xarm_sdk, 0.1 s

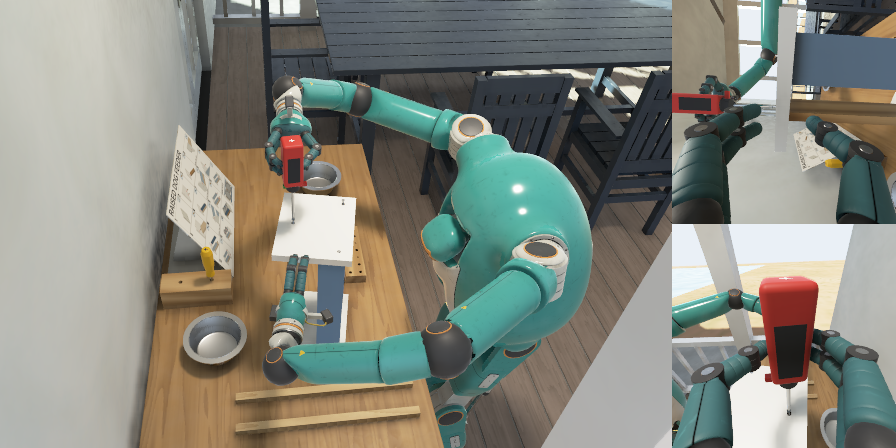R 508 -8 546, 1 98 -17, 100 0 2, 35, tips 0 -23 143, 12 29 147, -12 29 147. L 508 135 369, -22 -98 0, 0 0 -100, 49, tips 0 33 145, 12 -33 147, -12 -32 147. Base. Camera 566 958 1283, -11 -72 -68, -99 12 4
right.set_servo_cartesian([508.4, -8.2, 545.8, 173.6, -79.9, 96.1])
right.set_gripper_position(235)
right.move_thumb(0.0, -22.6, 143.0)
right.move_index(11.5, 29.4, 147.4)
right.move_middle(-11.5, 29.4, 147.1)
left.set_servo_cartesian([508.0, 134.9, 368.9, -90.2, 0.0, 167.4])
left.set_gripper_position(330)
left.move_thumb(0.0, 33.4, 145.4)
left.move_index(11.5, -32.9, 146.9)
left.move_middle(-11.5, -32.4, 146.7)
base.move(0.0, 0.0, 0.0)

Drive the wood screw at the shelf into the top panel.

right.set_servo_cartesian([508.8, -8.7, 541.2, 173.8, -79.9, 95.9])
right.set_gripper_position(136)
right.move_thumb(0.0, 12.4, 124.0)
right.move_index(11.5, -4.1, 134.3)
right.move_middle(-11.5, -3.4, 134.3)
left.set_servo_cartesian([508.0, 134.9, 368.4, -90.2, 0.0, 167.4])
left.set_gripper_position(328)
left.move_thumb(0.0, 33.2, 145.2)
left.move_index(11.5, -32.7, 147.0)
left.move_middle(-11.5, -32.8, 146.8)
base.move(-0.1, 0.0, 0.0)
